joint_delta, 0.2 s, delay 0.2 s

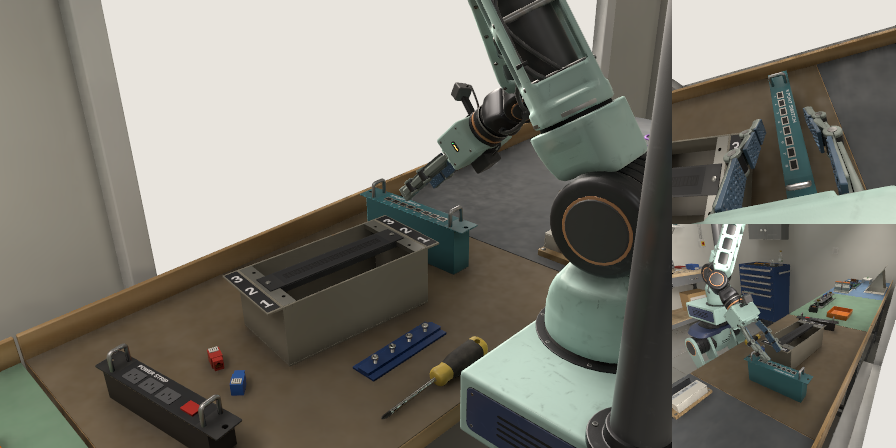R joints -4 32 -50 130 110 50 49, 507 -225 147, 71 1 -70, 2 -100 0, 61. Torso joints 393. Base. Camera -281 625 639, 70 -57 -44, -65 -75 -6

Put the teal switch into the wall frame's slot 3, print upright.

R518567537484575521464497 B500500500
